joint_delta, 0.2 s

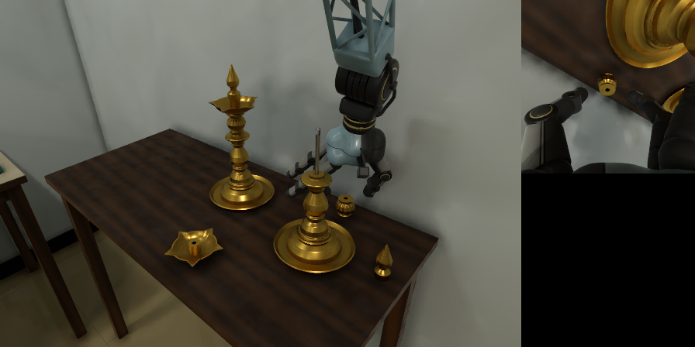R joints 21 71 30 86 -37 25 -123, 824 47 82, 13 21 -97, -82 56 2, 70, tips 0 -48 176, 30 125 157, 0 45 178, -30 125 157. Torso joints 697. Camera 346 -462 522, 40 77 -50, 88 -48 -4

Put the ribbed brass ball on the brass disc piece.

R500500500500500500500499t500501500i500500500m500500500r500500500
